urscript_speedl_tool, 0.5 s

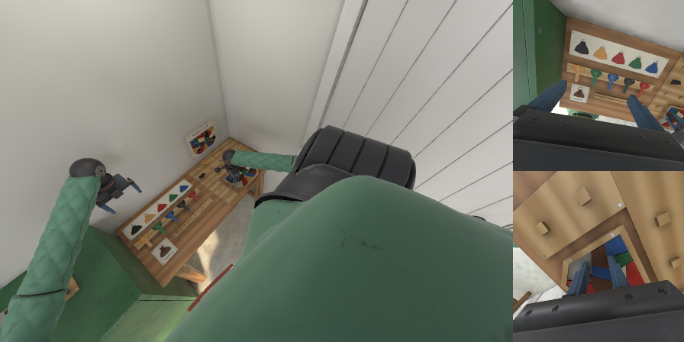R -144 906 620, -2 100 -1, -58 0 82, 34. L -561 667 346, 0 100 0, 57 0 82, 110. Base. Camera 929, 0 80 60, 100 0 0

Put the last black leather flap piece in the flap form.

speedl(in_tool([-0.001, 0.000, -0.012, 0.00, 0.00, 0.00]), a=5) # right
rq_move(176) # right
speedl(in_tool([0.000, 0.000, 0.000, 0.00, 0.00, 0.00]), a=5) # left
rq_move(0) # left
set_base([0.000, 0.000, 0.000])
